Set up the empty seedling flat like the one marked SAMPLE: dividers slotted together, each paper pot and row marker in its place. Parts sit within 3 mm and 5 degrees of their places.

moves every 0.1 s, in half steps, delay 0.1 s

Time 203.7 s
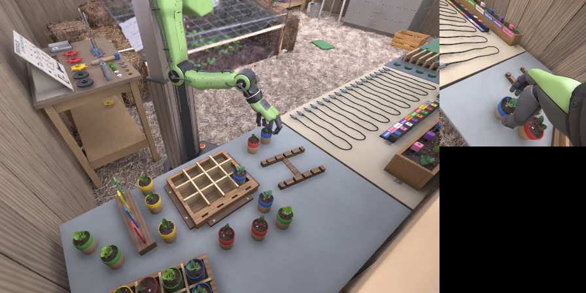C543 R546646429505600507580500439058t515510624i524584626m506583625r490540566e457603469

R500516500t500505500m500497500
Rt500498500m500501500
Rm500501500
Rm500501500
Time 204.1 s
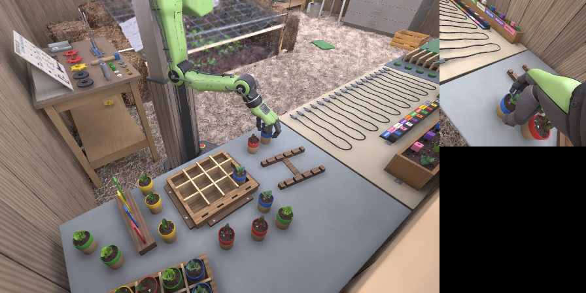C543 R546650429505600507580500440053t515514624i524582626m506581625r490540566e457603469

Rt500504500i500496500m500495500
Rt500505500i500495500
Rt500505500i500495500m500495500
Rt500504500i500494500m500495500
Rt500504500i500494500m500495500
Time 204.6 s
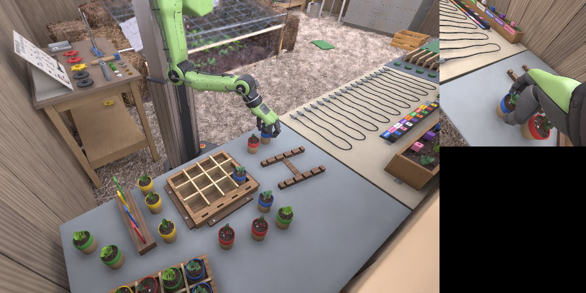C543 R546650429505600507580500440045t515517624i524577626m506577625r490540566e457603469

Rt500504500i500494500m500495500
Rt500502500i500498500m500499500
Rt501507499i499498499m500498499r500500499
Rt501509499i499497499r500500497
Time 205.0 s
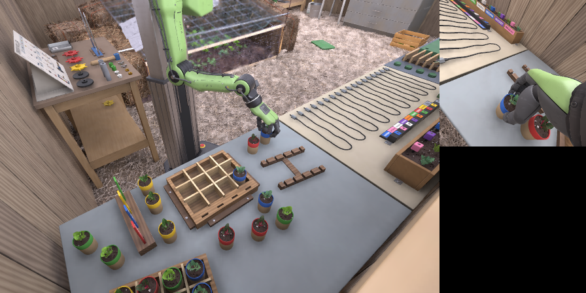C543 R546650429505600507580500440041t515517625i524573626m506574626r490540566e457603469

R500494500t501510499i499495499m500495499
R500486500r500500497
R500476500i500494499r500500497
R500468500
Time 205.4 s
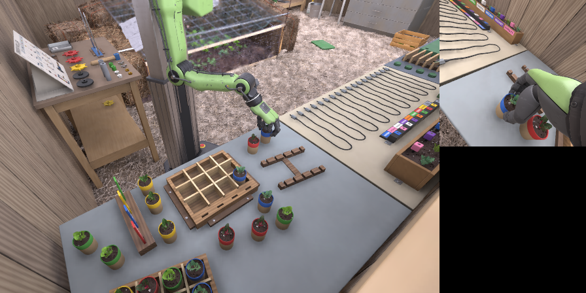C543 R546648429505600507580500440040t515518625i524573626m506573626r490540562e456603469

R499454501t500509498r500500497
R494440500500502500500
R472426493500510497500
R445418485500518497500t500509499r500501498
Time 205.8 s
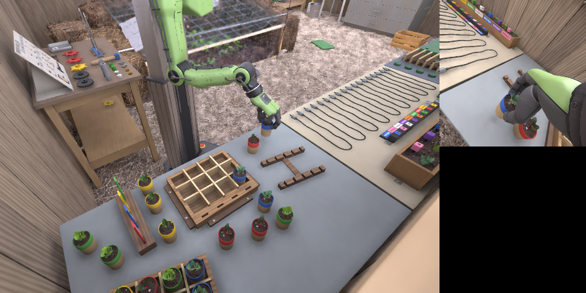C543 R545637428506600507579500438040t515518624i524573625m507573626r490540559e456603468

R419428465500530500500
R406446445500540500500
R401478431501548501500r499501499
R400506421500552503500
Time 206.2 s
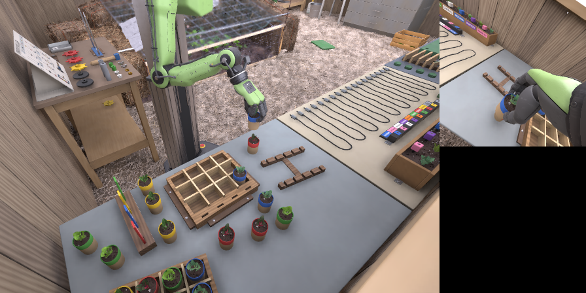C543 R527623420509600505561499421040t515518624i524573625m507573626r490542557e443601458

R402524417500554503500
R406530421500554503500
R419530433499548501500
R433526445499540501500
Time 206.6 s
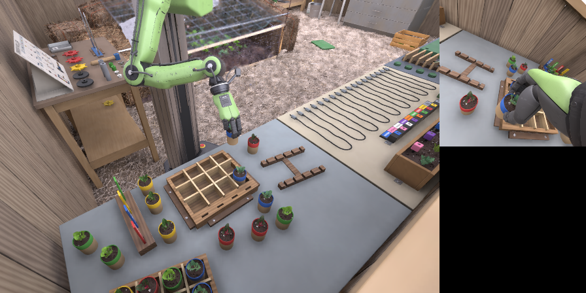C543 R507628403508600503525500403040t515518624i524573625m507573626r489542556e425591442

R454520461500528500500
R470514476500518500500
R484508488500510500500
hold
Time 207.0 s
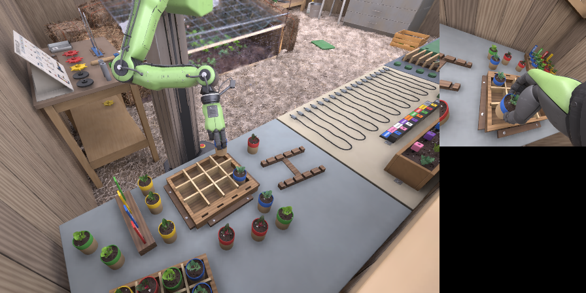C543 R497633395509600501507500400040t515518624i524573625m507573626r489542556e418585436

hold
hold
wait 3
R503504500501496504500
R506512500501490507500
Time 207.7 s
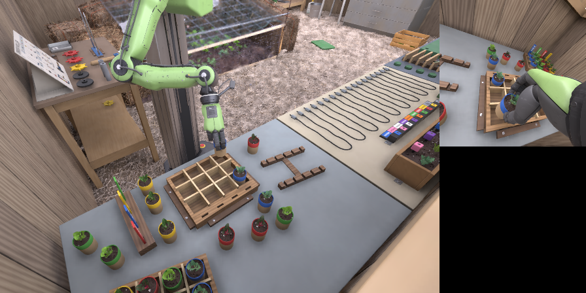C543 R497633395509600501506500400040t515518624i524573625m507573626r489542556e418584436

R503526500501486504500
R500538500500482500500t502509499
R499542501500480500500
R499540501500482500500
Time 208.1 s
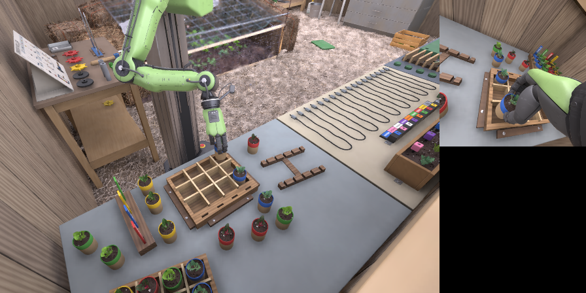C543 R498638395506600502516501401040t515518624i524573625m507573626r489542556e418586438

R501532501500486500500
R501524501500490500500
R500518500500494500500
R500514500500496500500
